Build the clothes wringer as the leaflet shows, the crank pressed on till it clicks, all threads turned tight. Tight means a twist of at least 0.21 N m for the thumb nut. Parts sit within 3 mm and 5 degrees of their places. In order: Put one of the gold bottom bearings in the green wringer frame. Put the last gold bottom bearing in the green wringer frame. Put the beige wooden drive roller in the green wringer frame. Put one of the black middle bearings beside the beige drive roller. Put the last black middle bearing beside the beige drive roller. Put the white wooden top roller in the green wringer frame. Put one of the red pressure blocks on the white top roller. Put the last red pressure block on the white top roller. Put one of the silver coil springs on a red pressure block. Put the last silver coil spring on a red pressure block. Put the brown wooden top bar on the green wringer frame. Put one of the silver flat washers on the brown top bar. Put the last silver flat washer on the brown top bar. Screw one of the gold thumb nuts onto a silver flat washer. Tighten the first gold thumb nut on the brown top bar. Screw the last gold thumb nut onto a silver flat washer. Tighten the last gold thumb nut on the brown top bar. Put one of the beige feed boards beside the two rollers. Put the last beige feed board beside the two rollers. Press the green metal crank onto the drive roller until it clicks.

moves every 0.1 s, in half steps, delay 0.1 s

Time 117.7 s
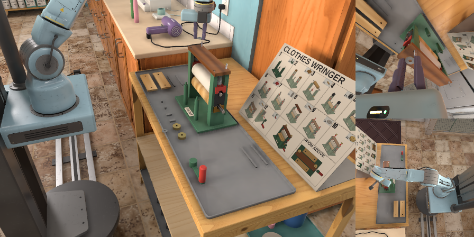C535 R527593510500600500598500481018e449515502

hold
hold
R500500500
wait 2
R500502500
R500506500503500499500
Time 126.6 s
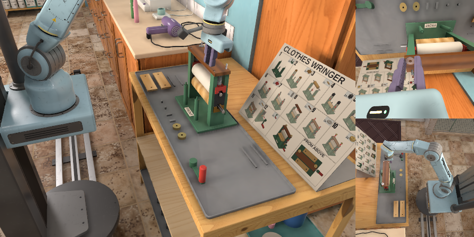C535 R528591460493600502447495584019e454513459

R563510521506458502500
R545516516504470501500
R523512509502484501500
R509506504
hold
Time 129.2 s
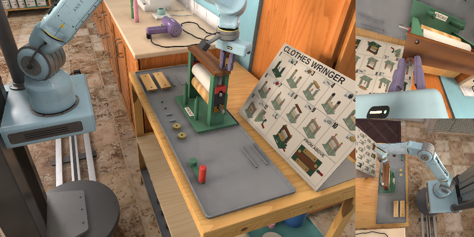C535 R540600464500600501425500566019e464521457

R500500500500498500510
hold
hold
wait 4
R499498502
R496492502
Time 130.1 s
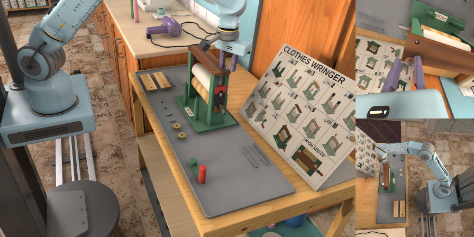C535 R540600464500600501424500565029e464521457

R488466499
R477444494500496500512
R447456481500490500500
R418484471500486500500
R406504468500482500500
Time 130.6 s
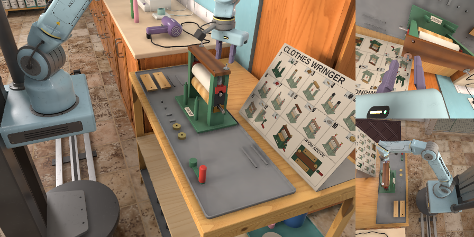C535 R534591462500600501422500562040e457515457

R410516473500480500500
R427540479500482500500
R443560488500482500500
R457582495500482500500
R466596501500482500500
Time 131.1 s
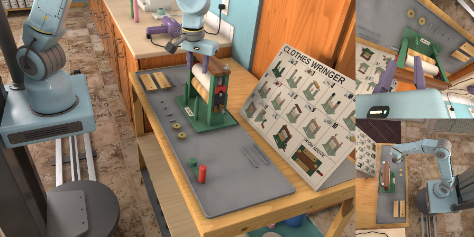C535 R513599456500600501412500548041e442506454

R471604504500482500500
R471604504500482500500
R471602504498482499500
R472600505498482499500
R472598505500482500500
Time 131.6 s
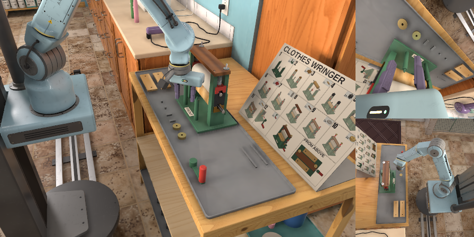C535 R503630457501600500405501531041e455515450

R476590503500484500500
R482566502500488500500
R488542504499492497500
R493520500
R499506502500498500500
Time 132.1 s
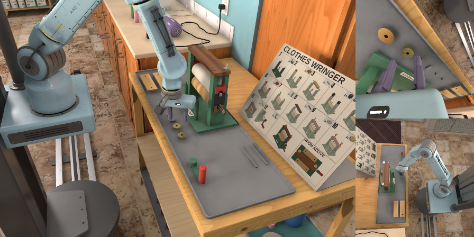C535 R498647457501600500402501520041e464523451

hold
hold
R501510498
R502522497
R504528498
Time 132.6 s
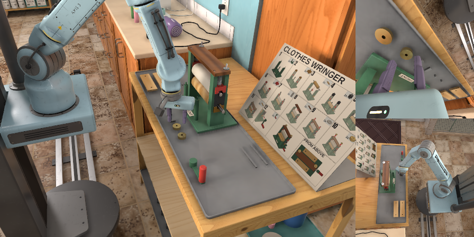C535 R498649458501600500402501519041e465524451

R503526499
R502518501
R503512499500500500479
hold
R501502498
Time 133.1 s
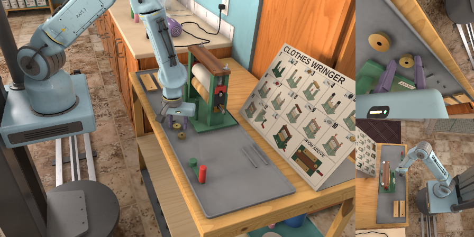C535 R499655457501600500402501519038e469528451

hold
hold
R500480500
R502458501500498500500
R506432499500488500500
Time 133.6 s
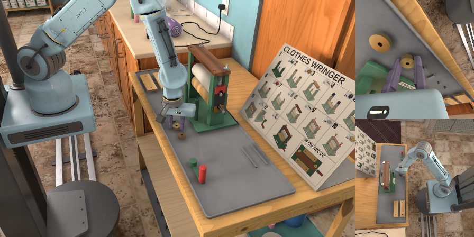C535 R499652457501600500402501519028e466525451

R509414497500478500500
R513402495500470500500
R515398496500468500500
R516398494500466500500
R516398494500466500500
